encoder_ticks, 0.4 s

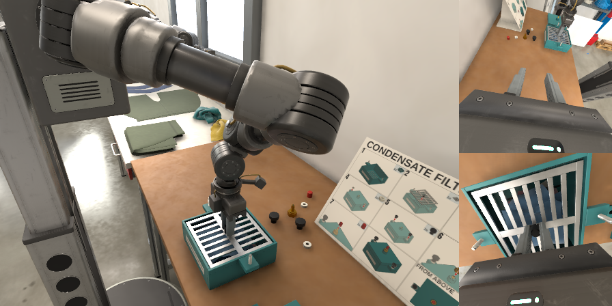R joints 72 41 -122 123 -58 -34 -16, 318 -274 901, 0 0 -100, 4 -100 0, 17. L joints 79 61 -103 100 -30 36 48, 488 240 1100, -2 -85 -53, -100 1 1, 40. Torso joints 917. Base. Camera 81 -813 1454, 36 80 -48, 91 -41 0
2868,2510,662,3445,1388,1659,1864,17,2951,2737,879,3187,1709,2454,2596,40,917,0,0,2048

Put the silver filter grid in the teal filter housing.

2861,2510,663,3436,1395,1658,1853,9,2950,2736,879,3186,1709,2455,2596,40,917,0,0,2048
